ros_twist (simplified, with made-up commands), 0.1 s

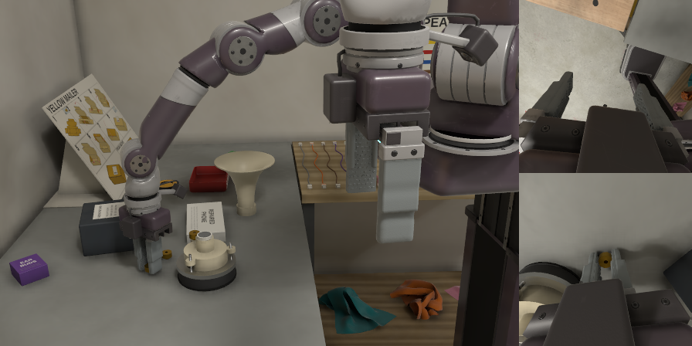R 563 -86 838, 1 0 -100, 79 -62 0, 20. L 277 461 1195, -1 0 -100, 0 -100 0, 94. Base. Camera 416 905 1399, -7 -93 -36, -100 9 -3

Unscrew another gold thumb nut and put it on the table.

right_twist: {linear: {x: 0.004, y: 0.000, z: -0.002}, angular: {x: 0.00, y: 0.00, z: 0.00}}
right_gripper: {position: 0.032}
left_twist: {linear: {x: 0.000, y: 0.000, z: 0.000}, angular: {x: 0.00, y: 0.00, z: 0.00}}
left_gripper: {position: 0.094}
cmd_vel: {linear: {x: 0.000, y: 0.000}, angular: {z: 0.00}}
